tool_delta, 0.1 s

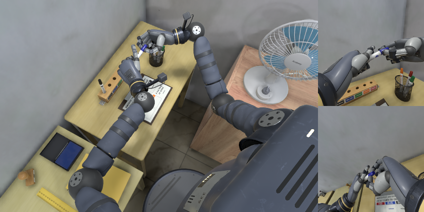R -43 617 530, -64 23 -73, -75 2 66, 1, tips 18 35 107, 18 59 108, 6 44 71, -10 40 62, -21 39 56. L -74 679 531, 8 58 81, 69 55 -46, 0, tips 62 -95 83, 22 -41 64, 5 -46 62, -12 -44 55, -29 -45 53. Base. Camera 869, 3 90 44, 100 -4 0

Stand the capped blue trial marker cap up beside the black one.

R500500498500500500499t505529476i508470475m500500497r500500497l500501498 L498501499500500500500t500501502i500498497m500499497r500499499l500500500 B500500500
